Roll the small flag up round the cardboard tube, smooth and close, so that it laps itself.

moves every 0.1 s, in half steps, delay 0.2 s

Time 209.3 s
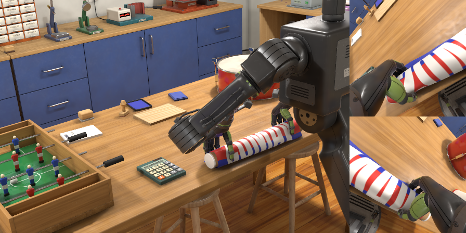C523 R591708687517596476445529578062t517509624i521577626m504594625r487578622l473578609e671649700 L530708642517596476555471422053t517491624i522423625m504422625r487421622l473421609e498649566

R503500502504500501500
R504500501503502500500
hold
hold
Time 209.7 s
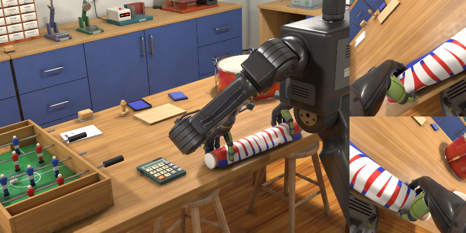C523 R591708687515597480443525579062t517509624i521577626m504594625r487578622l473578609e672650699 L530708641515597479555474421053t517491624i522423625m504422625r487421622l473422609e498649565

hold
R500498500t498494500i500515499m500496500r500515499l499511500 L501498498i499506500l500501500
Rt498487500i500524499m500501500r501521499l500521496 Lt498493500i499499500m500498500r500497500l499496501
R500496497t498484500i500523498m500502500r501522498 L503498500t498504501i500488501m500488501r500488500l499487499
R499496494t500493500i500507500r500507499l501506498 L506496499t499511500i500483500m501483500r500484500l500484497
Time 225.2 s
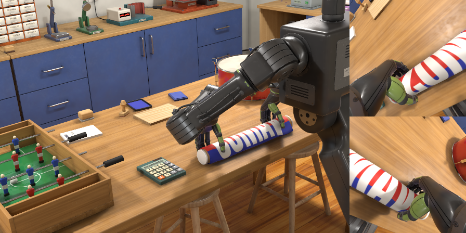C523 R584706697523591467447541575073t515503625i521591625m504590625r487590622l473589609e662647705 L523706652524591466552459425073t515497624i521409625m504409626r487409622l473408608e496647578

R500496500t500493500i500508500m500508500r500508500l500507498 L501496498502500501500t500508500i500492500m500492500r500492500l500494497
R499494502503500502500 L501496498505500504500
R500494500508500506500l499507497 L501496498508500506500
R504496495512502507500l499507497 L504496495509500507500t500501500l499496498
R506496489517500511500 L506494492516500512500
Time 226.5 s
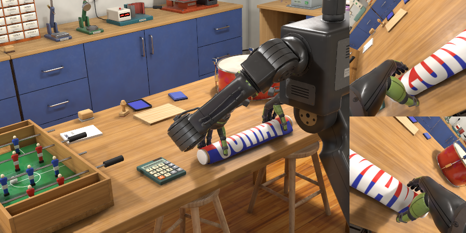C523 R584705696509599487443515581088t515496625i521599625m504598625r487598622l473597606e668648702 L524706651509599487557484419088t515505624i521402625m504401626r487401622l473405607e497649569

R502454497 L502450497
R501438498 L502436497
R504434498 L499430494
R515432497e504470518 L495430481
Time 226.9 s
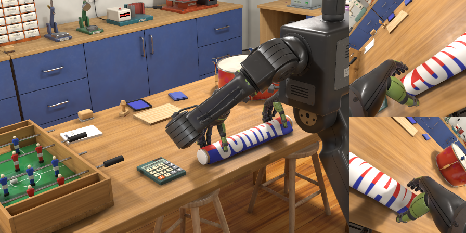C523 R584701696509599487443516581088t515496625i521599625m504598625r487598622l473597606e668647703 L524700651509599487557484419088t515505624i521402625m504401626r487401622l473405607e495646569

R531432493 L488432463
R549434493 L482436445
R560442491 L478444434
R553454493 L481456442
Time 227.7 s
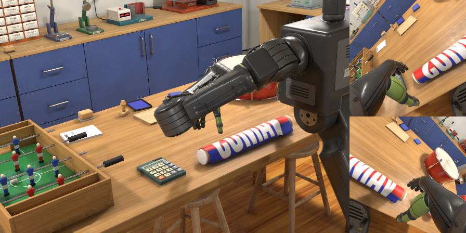C523 R598676694509599487443515581088t515496625i521599625m504598625r487598622l473597606e680633706 L518676635509599487557484419088t515505624i521402625m504401626r487401622l473405607e489630554

hold
hold
hold
hold
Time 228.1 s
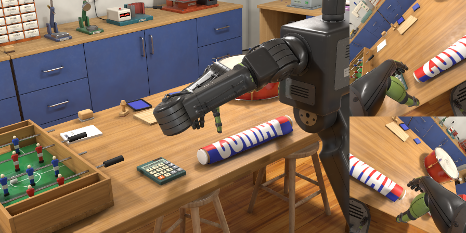C523 R599675694509599487443516581088t515496625i521599625m504598625r487598622l473597606e681632706 L518675634509599487557484419088t515505624i521402625m504401626r487401622l473405607e489629554

hold
hold
hold
hold
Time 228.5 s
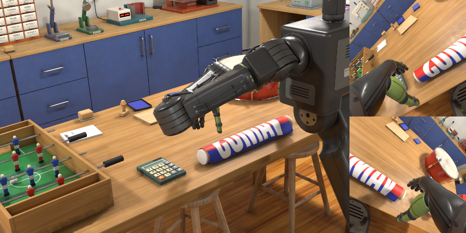C523 R599675694509599487443516581088t515496625i521599625m504598625r487598622l473597606e681632706 L518675634509599487557484419088t515505624i521402625m504401626r487401622l473405607e489629554

hold
hold
hold
hold
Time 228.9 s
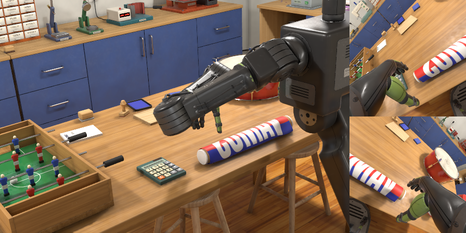C523 R599675694509599487443516581088t515496625i521599625m504598625r487598622l473597606e681632706 L518675634509599487557484419088t515505624i521402625m504401626r487401622l473405607e489629554

done
